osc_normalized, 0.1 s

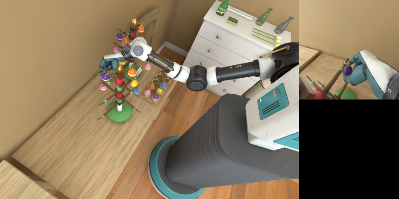R 693 -108 266, 10 66 -74, 99 -16 0, 20, tips 15 21 124, 15 69 126, 7 43 69, -10 40 61, -21 40 56. Base. Camera 451 361 904, 0 -54 -84, -96 -25 16

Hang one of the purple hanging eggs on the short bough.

[0.000, 0.000, 0.000, 0.000, 0.000, 0.000, 0.54, 0.000, -0.008, 0.001, 0.000, 0.019, 0.001, 0.000, 0.000, 0.000, 0.000, 0.000, 0.000, 0.000, 0.000, 0.000, 0.000, 0.000, 0.000]
